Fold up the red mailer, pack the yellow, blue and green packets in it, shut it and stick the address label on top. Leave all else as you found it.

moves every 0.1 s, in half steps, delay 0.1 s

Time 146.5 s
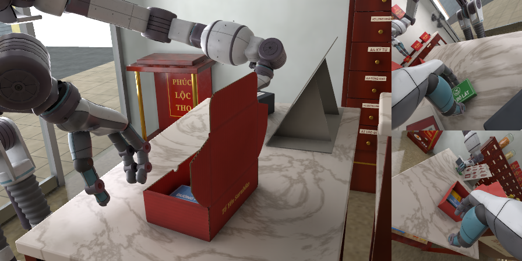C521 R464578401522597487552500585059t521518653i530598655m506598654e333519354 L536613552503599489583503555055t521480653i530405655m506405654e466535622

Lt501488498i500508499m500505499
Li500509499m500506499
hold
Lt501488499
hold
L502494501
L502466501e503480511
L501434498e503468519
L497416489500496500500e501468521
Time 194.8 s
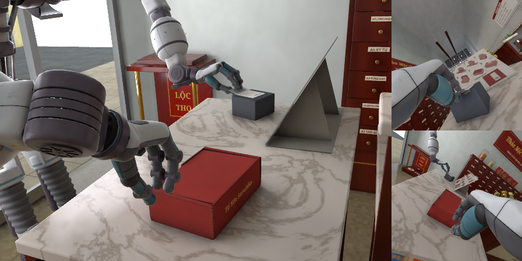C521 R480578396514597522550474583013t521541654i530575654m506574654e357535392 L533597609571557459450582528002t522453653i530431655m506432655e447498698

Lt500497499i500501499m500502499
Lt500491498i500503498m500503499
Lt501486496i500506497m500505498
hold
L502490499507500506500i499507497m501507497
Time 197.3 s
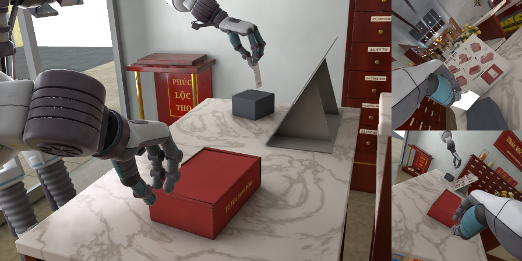C521 R480578396514597522550474583013t521541654i530575654m506574654e357535391 L548566594536593494423533555000t521450652i529434654m506435654e446478697

hold
L502502501
hold
hold
L493488459501502498500
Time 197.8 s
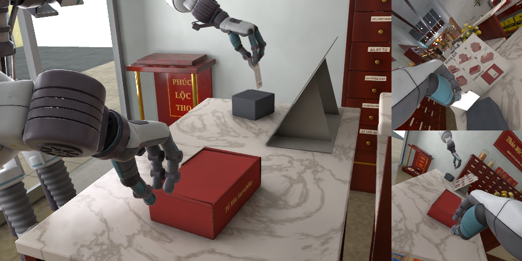C521 R480578396514597522550474583013t521541654i530575654m506574654e357535391 L549566594536593494423533555000t521450652i530435654m506435654e447478697

L486476415501506498500
L480476397502506499500t501491497i500506498m500502499
L480476399t501492498i500505498
L477478401501502498500
L477482401501504498500
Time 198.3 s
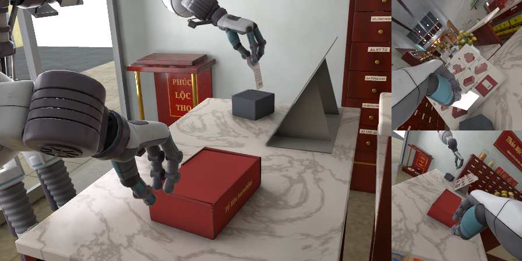C521 R480578396514597522550474583013t521541654i530575654m506574654e357535391 L545561574537593494426534558000t521450652i530435654m506435654e453501694

L476486400
L474486398
L472488397
L470490398
L469494400
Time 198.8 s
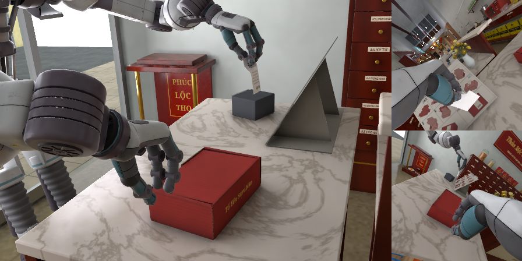C521 R481578396514597522550475583013t521541654i530575654m506574654e357535391 L538557543537592493427534559000t521449653i530434654m506435654e467539669

L467494400
L467496400500498500500
L467496400
L467498400e530542392
L467500400e525534393
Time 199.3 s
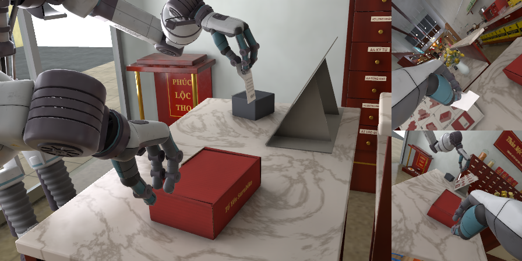C521 R480578396514597522550475583013t521541654i530575654m506574654e357535392 L531555518537593493426534559000t521449653i530434654m506435654e476554645

L465502399i499506498e519532391
L465504401e515530392
L467506402e510524395
L467508400t502492497e505520398
L467508400498502499500t502493497e502516401
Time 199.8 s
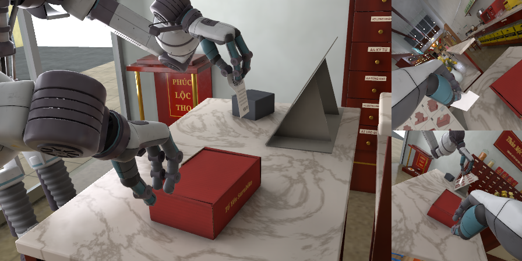C521 R480578396513597522550475583013t521541654i530575654m506574654e357535392 L522556491537593494426534559000t521449653i529434654m506435654e482562616

L467514402499504498500e496514408
L467520402501504498500t502491497i500507497e493514411
R505498504502500501500 L467520402501506498500t502492498i500506498e490510414
R524508525512502508500 L468526404501506498500t502490497i500507497e487510420
R547518548523502513500 L470528405499506496500t502489496e486508424
